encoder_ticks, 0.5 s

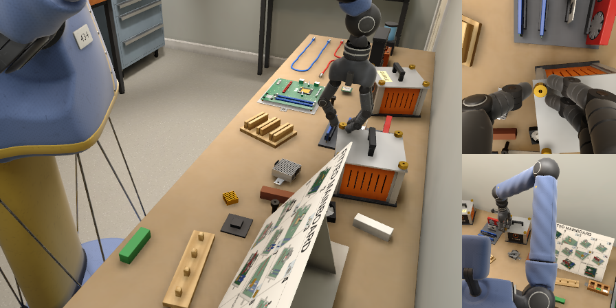R joints 129 10 -147 101 -37 30 -159, 797 -84 136, 0 0 -100, 90 -43 0, 19, tips 0 -22 176, 15 20 178, -15 20 178. Torso joints 648. Base. Camera 463 -979 662, 4 82 -57, 100 -4 1
3518,2166,379,3196,1627,2387,237,19,0,-22,176,15,20,178,-15,20,178,648,0,0,2048

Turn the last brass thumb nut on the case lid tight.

3512,2182,402,3201,1598,2375,224,10,0,-18,176,15,15,178,-15,15,178,648,0,0,2048
